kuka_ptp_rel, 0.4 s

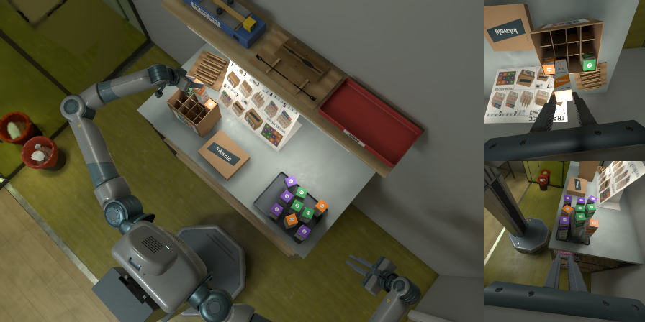R joints 89 78 -80 83 -56 96 -83, 524 -507 263, -2 57 -82, 100 4 0, 16. L joints 120 70 -111 104 87 -67 38, 662 466 306, 51 -6 -86, -4 99 -10, 41. Torso joints 753. Base. Camera 275 -261 1723, 17 22 -96, 68 -74 -5

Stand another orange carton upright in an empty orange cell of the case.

R: PTP_REL {A1 0.02, A2 0.00, A3 0.01, A4 0.06, A5 -0.01, A6 -0.01, A7 0.07}
L: PTP_REL {A1 -1.01, A2 0.78, A3 -0.12, A4 -0.32, A5 -0.43, A6 0.96, A7 -0.95}
L: GRIP(38.0)
